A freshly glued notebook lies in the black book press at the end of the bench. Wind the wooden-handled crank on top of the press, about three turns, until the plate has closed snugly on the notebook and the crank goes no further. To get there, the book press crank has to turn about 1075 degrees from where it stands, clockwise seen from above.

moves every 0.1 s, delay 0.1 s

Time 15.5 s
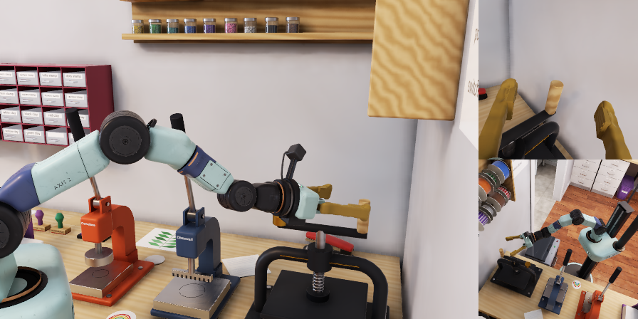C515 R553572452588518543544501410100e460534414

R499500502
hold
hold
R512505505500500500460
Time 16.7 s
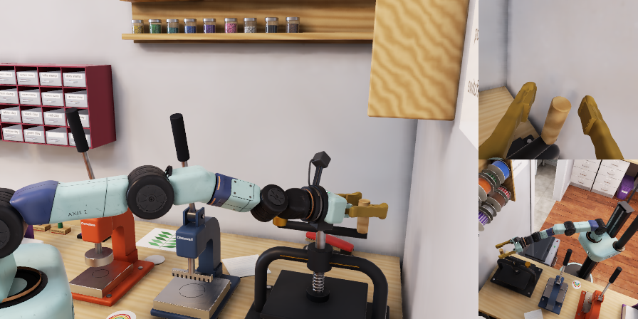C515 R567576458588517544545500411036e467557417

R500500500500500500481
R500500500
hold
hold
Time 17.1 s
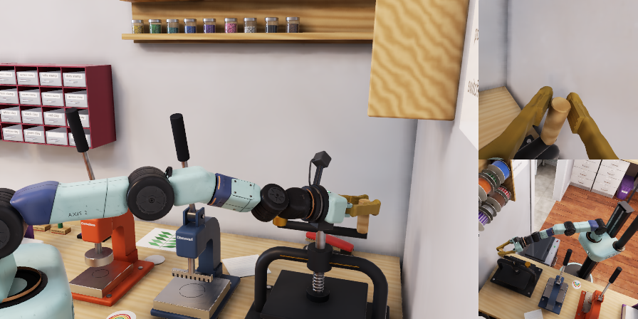C515 R567577458588517544545500411017e467557417

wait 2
R495499491
R490498481500502500500
R486497475500504500500
R482498473500503500500
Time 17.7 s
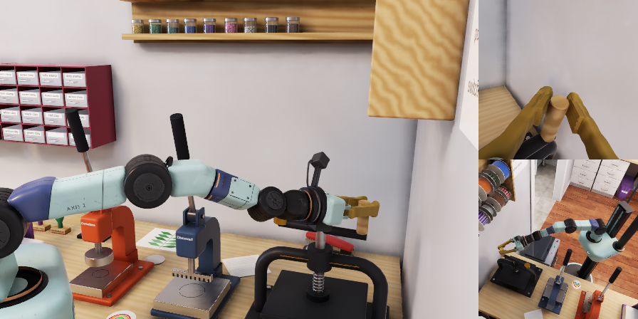C515 R564576453589517543543500410017e465546414

R479499474
R476500480
R473500486
R469500493500498501500
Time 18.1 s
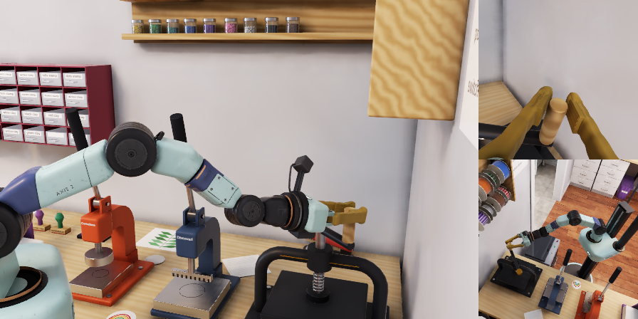C515 R554576444590517541542500409017e461534410

R465501499500496501500
R462501506501494501500
R463501510501494501533
R470500511501495501500
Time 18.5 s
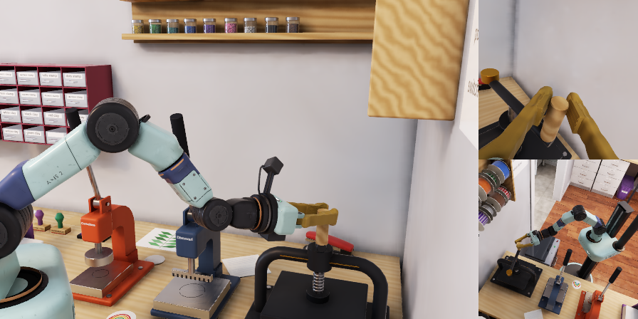C515 R539576444587517546546501411017e455526410

R480500507501496501500
R489500502
hold
hold
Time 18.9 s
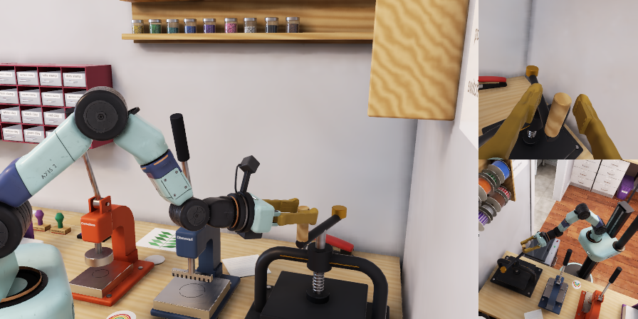C515 R532576447585517549550502413050e453524410

hold
hold
hold
hold
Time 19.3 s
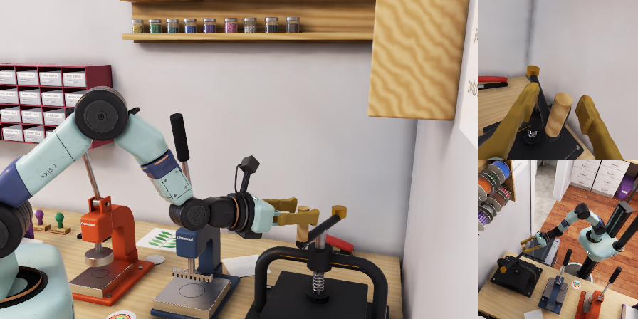C515 R532576447585518550550502414050e453525410

R489500507501498500500
R479500516502495501500
R474500523501492501500
R473500529501490501500
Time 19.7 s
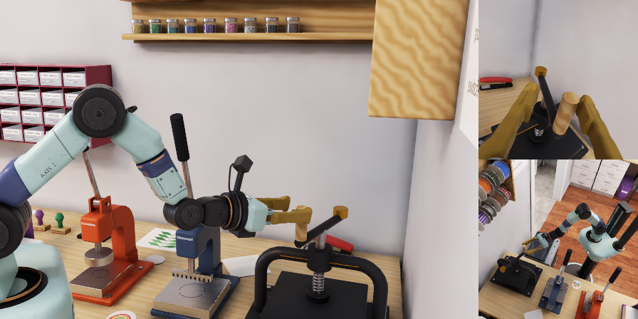C515 R527576451583517554554504416051e451523412

R476500536500490500500
R482501539500490500500
R491501540499490499500
R500500539498492498500
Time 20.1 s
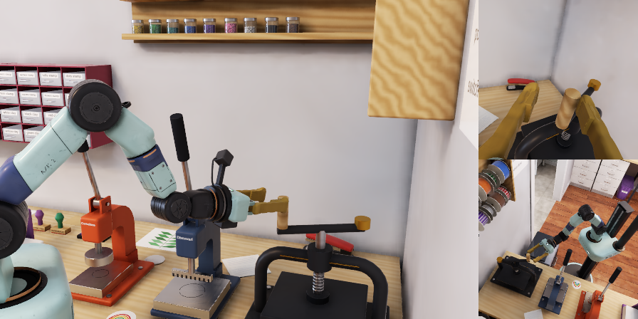C515 R518576466574517565565504424051e449523417

R510500537498494498500
R519500534498496499500
R527500528499499499500
R532500521500502499500
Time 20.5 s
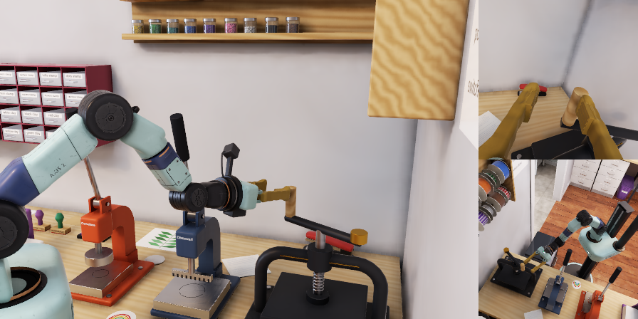C515 R524576481570517570571500429050e453530423

R535500513500504500500
R535500505500505500500
R533500494500506500500
R530500485500506500500
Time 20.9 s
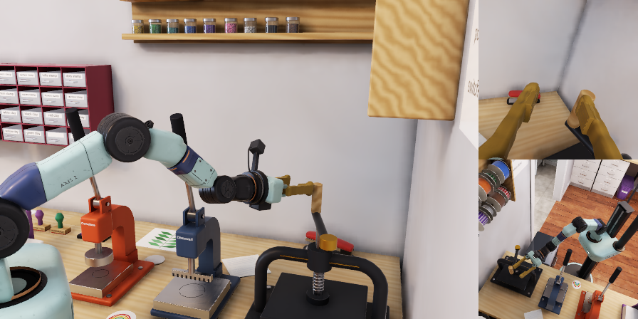C515 R538576486573517566567500426050e458539425

R528500478500507500500
R526500476500507500500
R526500478500507500500
R527500481500507500500
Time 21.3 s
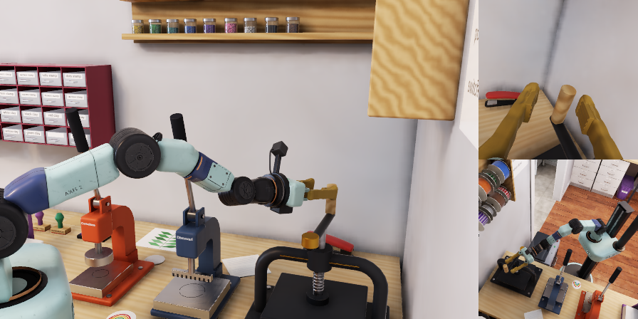C515 R549576477579518559560500420050e462544423

R528500482500507500500
R527500479500507500500
R524500475500507500500
R520500471501506500500
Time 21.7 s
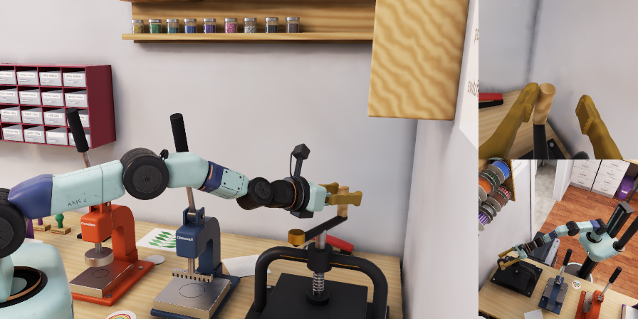C515 R560576469584518551552500414051e465553420

R516501469501505500500
R512503470500505500500
R508503480
hold
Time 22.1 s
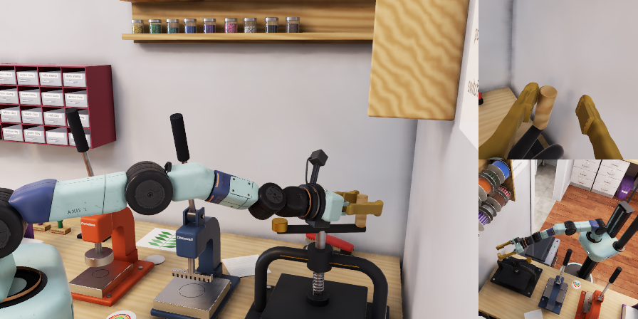C515 R566576457588517545545500411051e467555416

hold
R501500500500501500467
hold
hold
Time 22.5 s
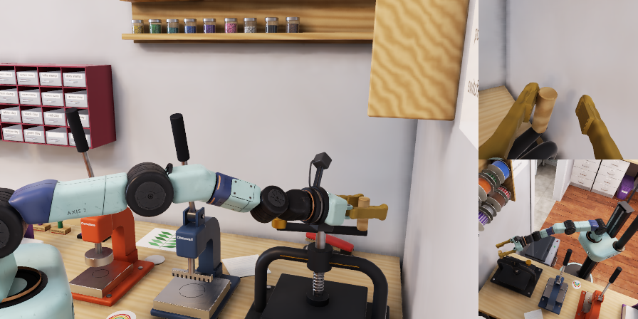C515 R566577456588518544545500410050e467555416

hold
R500500500
hold
hold
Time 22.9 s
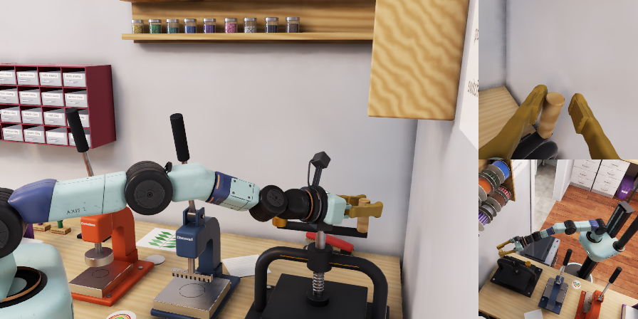C515 R566576457588517544545500410018e467555416

hold
hold
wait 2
R494499490500501500500
R487497479500502500500
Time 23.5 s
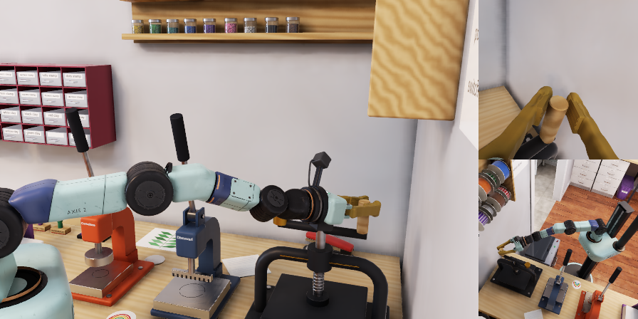C515 R566577456588518544545500410018e466552416

R482496473500503500500
R479497473
R476499478500501500500
R474500484500500500500
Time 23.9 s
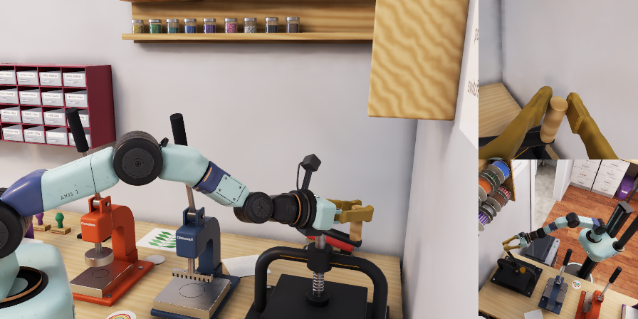C515 R558576446589517541542500409018e462537411

R471500491500498500500
R467500498500497500500
R463500504500495501500
R461500509501494501532
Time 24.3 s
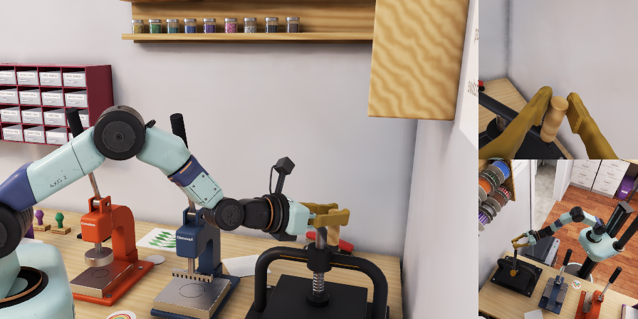C515 R545576443589517543544500410018e456528410

R467500511501494501500
R477500509501496501500
R487500504501497501500
hold
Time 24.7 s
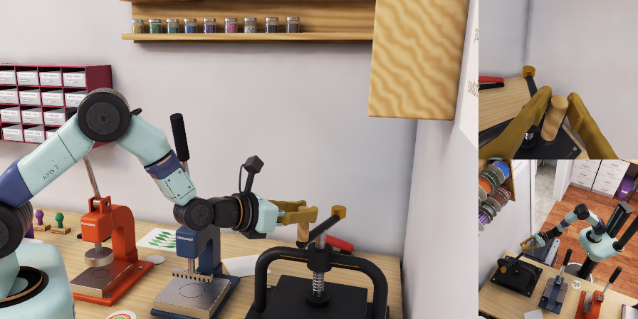C515 R533576447586517549549502413020e453525410

hold
hold
hold
hold
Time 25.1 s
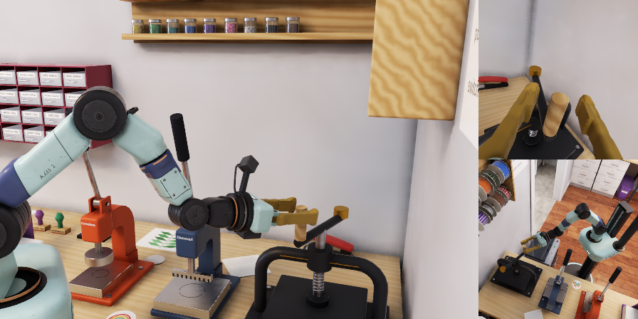C515 R532576447585518550550502414050e453524410

hold
hold
R489500507501498500500
R479500515501495501500
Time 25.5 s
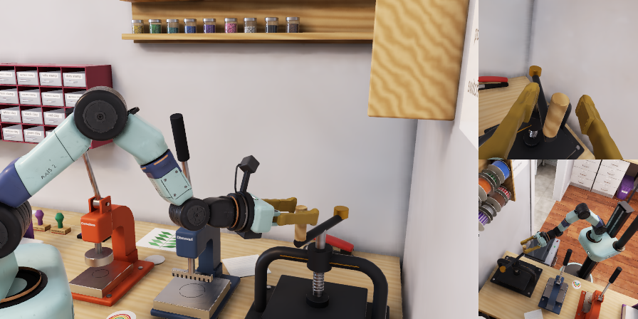C515 R532576447585517550551502414050e452524410

R474500523501493501500
R472500529501491500500
R476500535501490500500
R482500539500489500500
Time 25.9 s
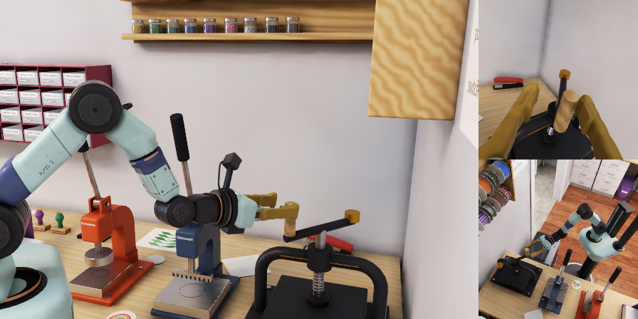C515 R521576457579517559559504420050e449522414

R491500540498490499500
R500500539498492498500
R510500536498494498500
R519501534
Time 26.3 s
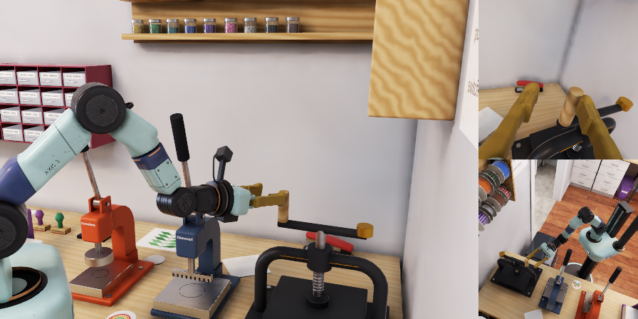C515 R519576474571517568569501428050e450526420

R527500528
R532500521499501500500
R535500513500503500500
R536500505500505500500
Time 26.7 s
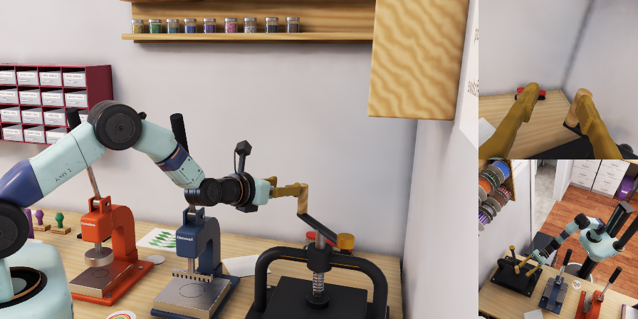C515 R532576486571518568569500428050e455535425

R533500494500506500500
R530500485500507500500
R528500478500508500500
R526500476500507500500
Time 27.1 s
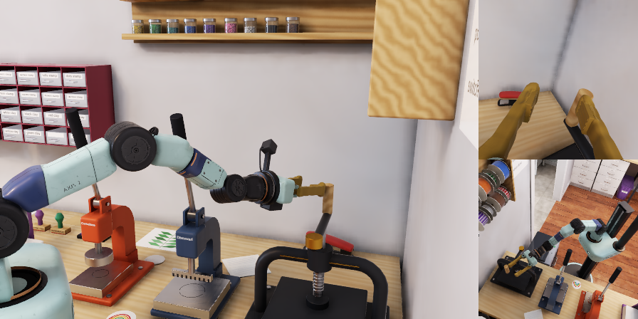C515 R545576481577518561562500422050e460542424

R526500478500507500500
R527500481500507499500
R527500482500507499500
R527500479500507500500
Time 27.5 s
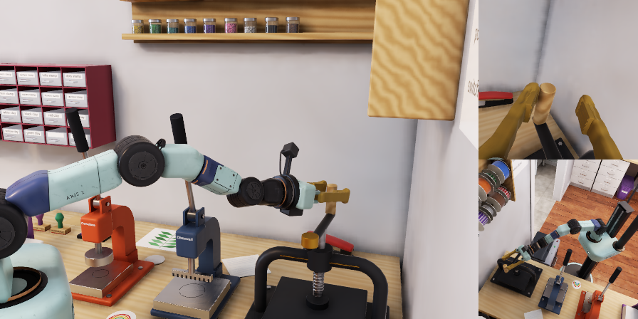C515 R555576474582517555555499417050e464549422

R524500475501506500500
R520500471501506500500
R516501469500506500500
R513503470500505500500
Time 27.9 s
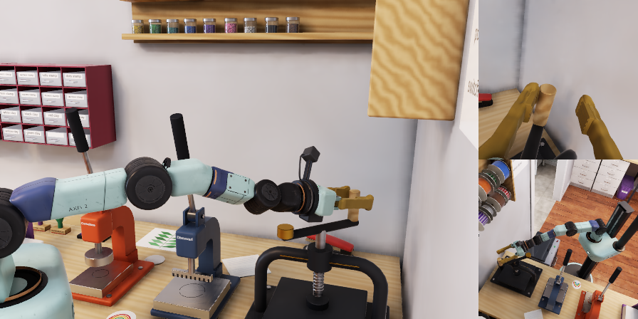C515 R564576463586517547548500412050e466554418

R508503480500503500500
hold
hold
R501500501500500500467
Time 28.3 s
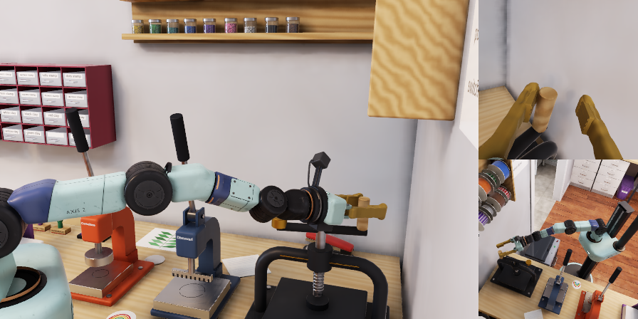C515 R566577456588517544545500411050e467555416

hold
R500500500
hold
hold
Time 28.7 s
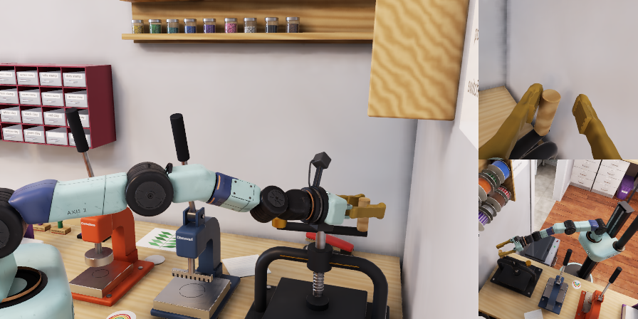C515 R566577457588517545545500411019e467555416

hold
hold
hold
R494498490500501500500
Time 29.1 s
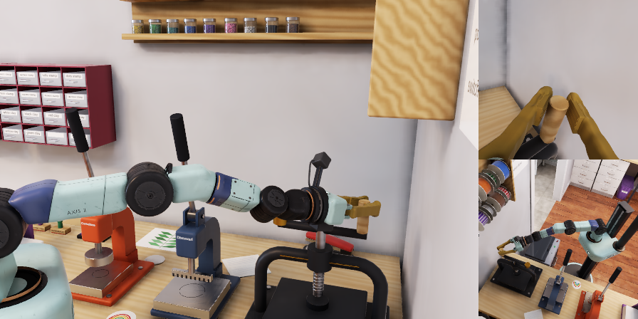C515 R566577456588517544545500411017e467555416

R487497479500503500500
R482497472500504500500
R479498472
R476499478
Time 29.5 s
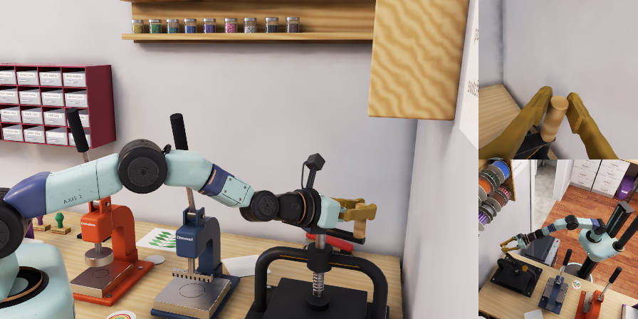C515 R561576448590517541542500409018e463540412

R474499484
R471500492500498500500
R467500498500497500500
R463500504500495501500
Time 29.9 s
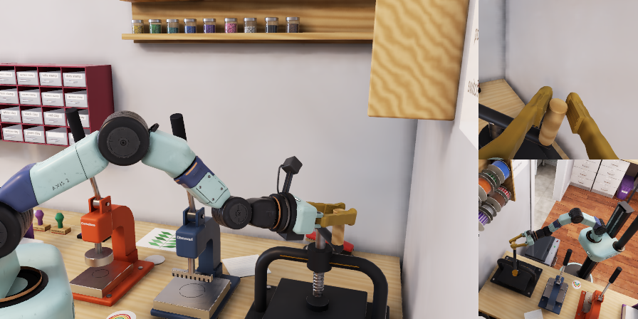C515 R548576443589517542543500410018e458530410

R461500509501494501532
R467500511501494501500
R477500509501496501500
R487500504
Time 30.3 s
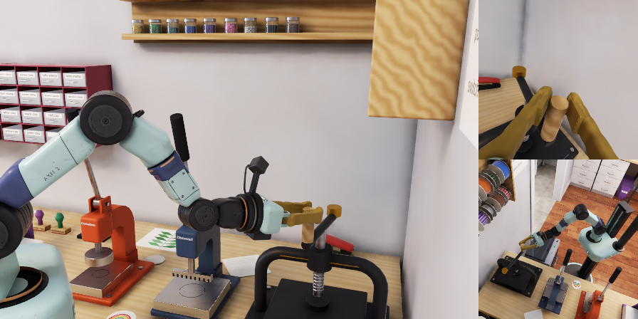C515 R535576447586517548549501413018e453525410

hold
hold
R501500501500499500500
hold
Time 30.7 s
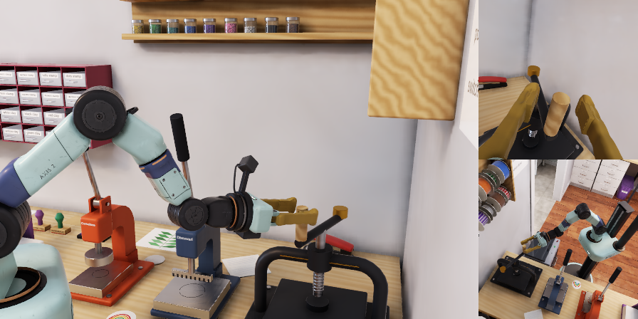C515 R532576447585517549550502413050e453525410

hold
hold
R489500507501497501500
R479500515501495501500
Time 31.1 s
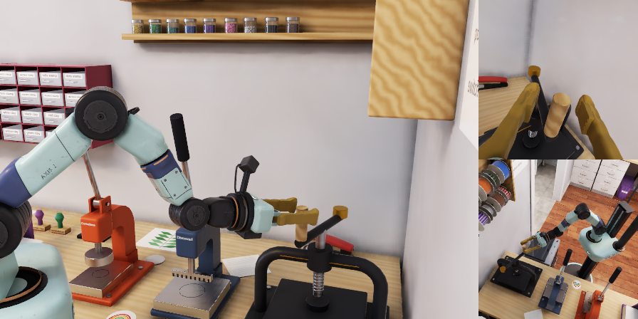C515 R532576447585517550551502414050e452524410

R474500523501493501500
R473500529501491501500
R476500535501490500500
R481500539500489499500
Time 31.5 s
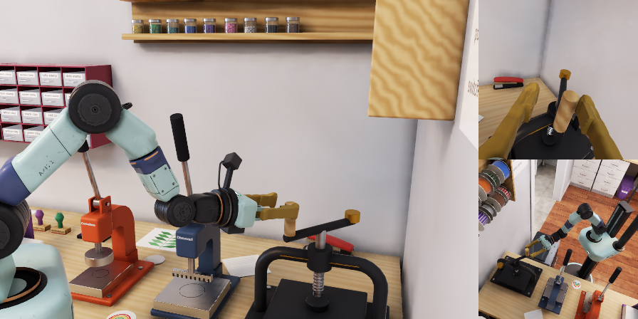C515 R521576457579518559559504420050e449522414

R491501540499490499500
R500501539498492499500
R510500536498494498500
R519500534498496498500
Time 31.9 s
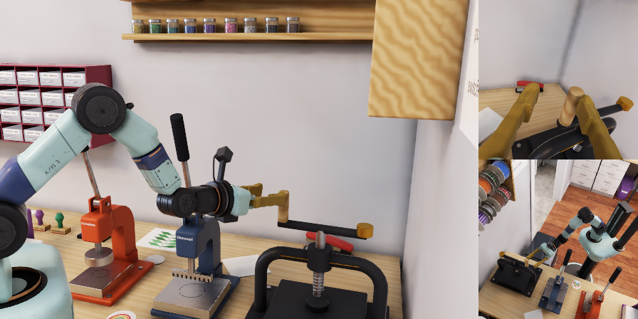C515 R519576474571517568569502428050e450526420

R527500528499499499500
R533500521500502500500
R535500513500504500500
R535500505500505500500
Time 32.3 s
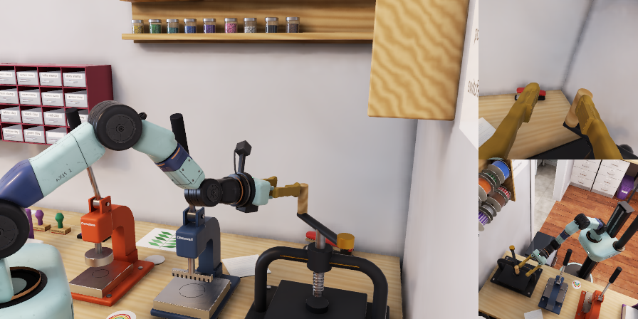C515 R531576485571517568569500428050e455535425

R533500494500506500500
R530501484500507500500
R528500478500507500500
R526500477500507500500
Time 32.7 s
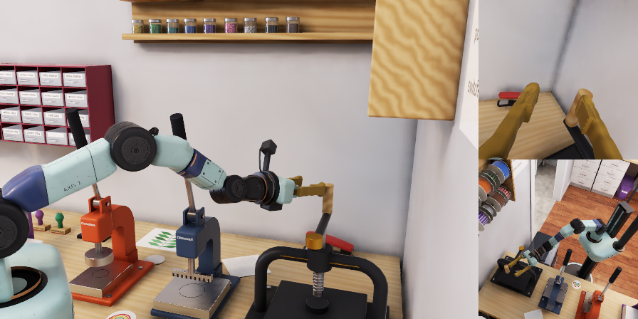C515 R544576483576517562563500423050e460542424

R527500478500507500500
R527500480500507500500
R527500481500507500500
R527500479500507500500
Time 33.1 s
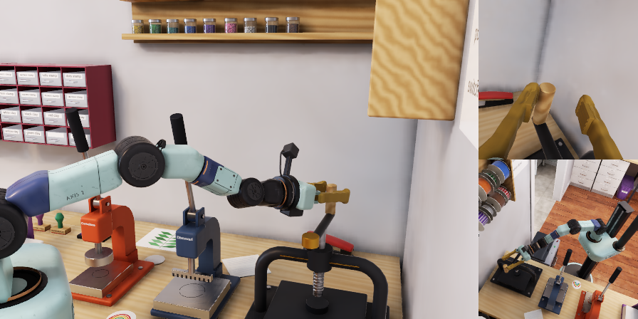C515 R555576474582518555556500417050e464549422

R524500475500507500500
R520500472501506500500
R515501475501504500500
R511501479500502500500
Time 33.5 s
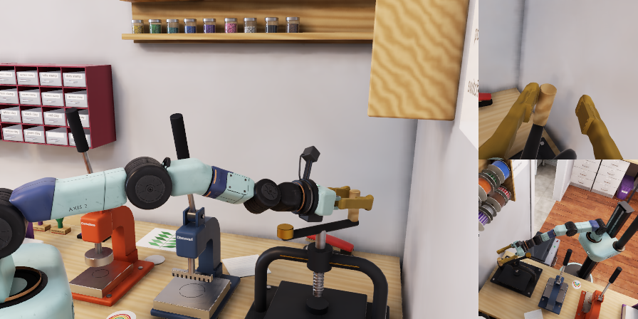C515 R564576463586517548548500412050e466555418

R507501488
R504502496
R502501499
R501500500500500500460
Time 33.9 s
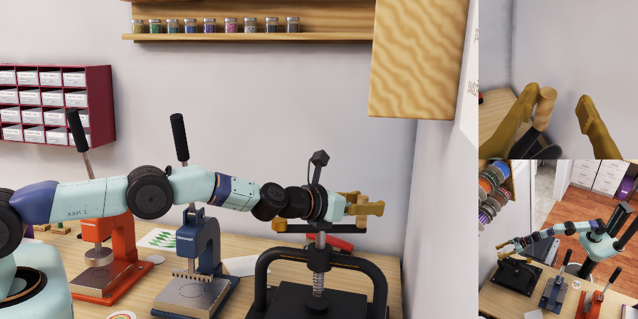C515 R566576459587518547548500412050e467557417

R500500500500500500460
R500500499500500500460
hold
hold
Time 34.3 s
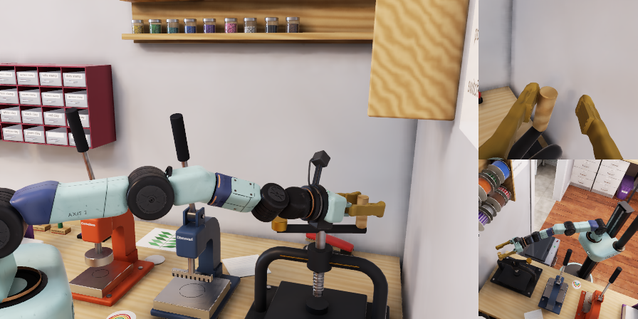C515 R566577459587518547548500412047e467557417

R501499499500500500461
hold
R502500499
hold
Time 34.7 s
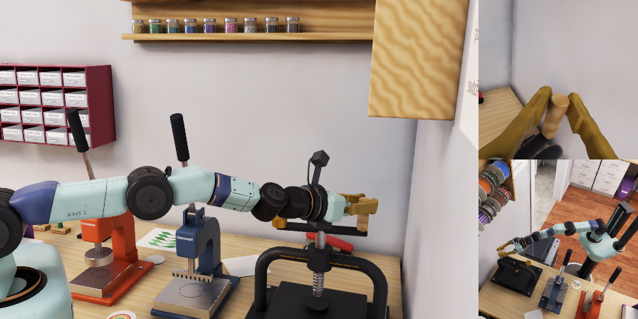C515 R566576459586518547548500412018e467557417

R501499497500502499500
R500499495500504499500
R499499493500504500500
R497500491500504500500
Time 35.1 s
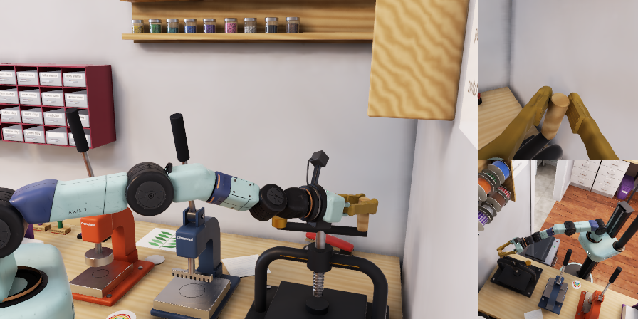C515 R566576459588517544545500411018e466553417

R497500490500505500500
R496500490500504501500
hold
hold
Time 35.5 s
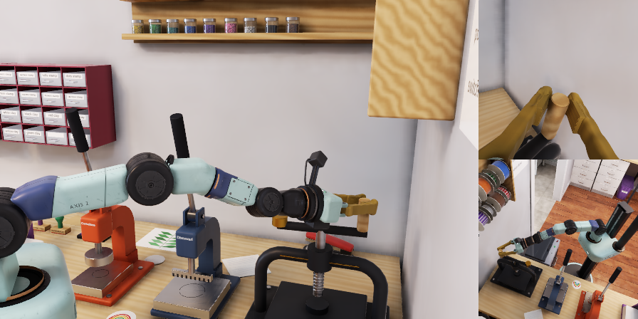C515 R565576458590516541542500409018e466551417

R497500494500501501516
R498500497500501501540
R498500497500501501540
R497499497500500501540
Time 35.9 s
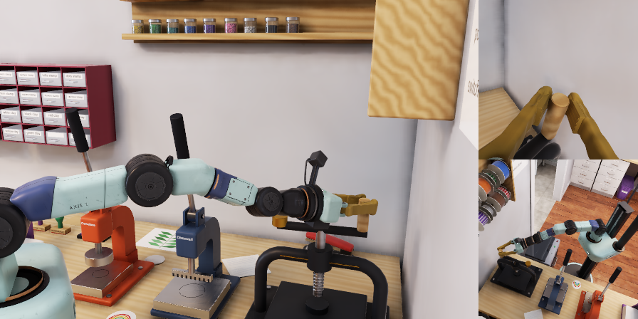C515 R565577458590517541542500409022e466552418

R491497495500499500540
R484497492499498500540
R475494488499497500529
R468490485500497500500
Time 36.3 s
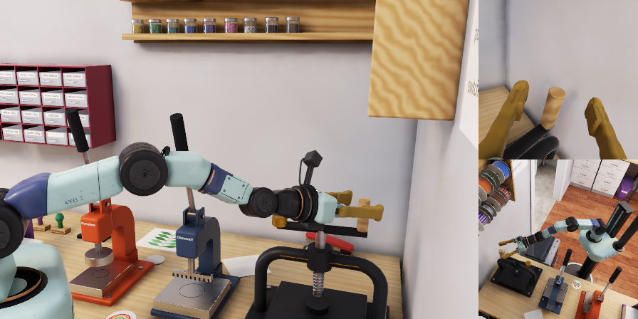C515 R560575455589517543543500410097e463541415

R466486483
R469485484500499500500
R476487487
R484490491
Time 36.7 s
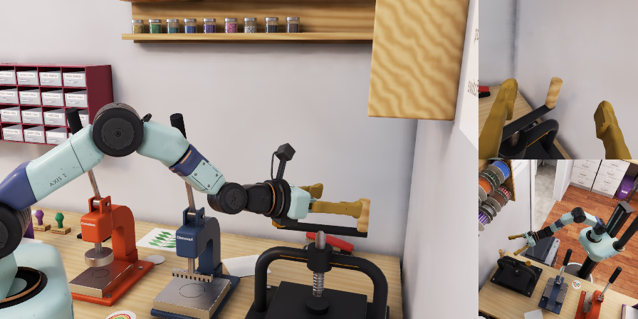C515 R546569448588517545545500411099e455527411

R492495496
hold
hold
hold
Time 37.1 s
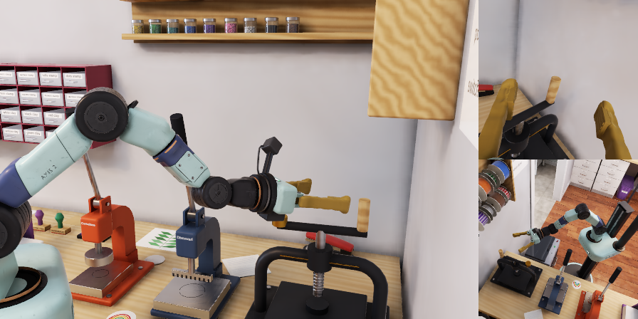C515 R543568446588517545545500411099e453525410

hold
hold
hold
hold
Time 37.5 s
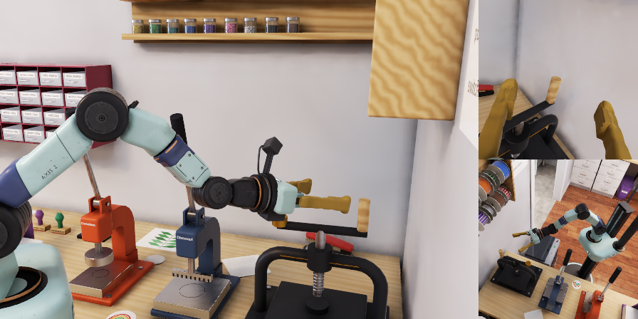C515 R543568446588517545545500411099e453525410

hold
hold
hold
hold
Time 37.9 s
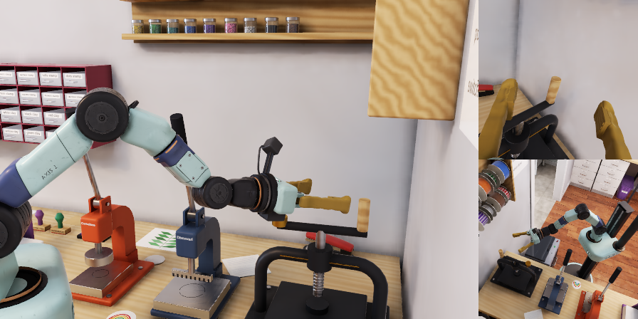C515 R543568446588517545545500411099e453525410

done
